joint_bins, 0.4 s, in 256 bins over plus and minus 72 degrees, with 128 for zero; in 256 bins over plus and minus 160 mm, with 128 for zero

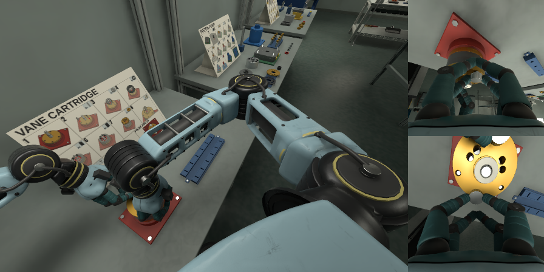R joints 82 26 -90 127 -98 92 -32, 301 -27 114, 0 0 -100, 68 -74 0, 17, tips 18 -16 130, 19 17 130, -19 6 130, -19 -4 131. L joints 77 41 -87 106 -79 71 35, 401 38 104, -20 -42 -88, 90 -44 0, 0, tips 19 5 130, 19 -5 131, -19 -16 131, -19 18 131. Torso joints 678. Base. Camera 117 -45 575, 53 -38 -76, -58 -81 0

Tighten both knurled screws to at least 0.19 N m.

127 127 129 128 128 129 149 6 128 128 128 128 128 128 128 128 128 128 128 128 128 119 129 116 134 139 105 0 128 128 128 128 128 128 128 128 128 128 128 128 128 128 128 128
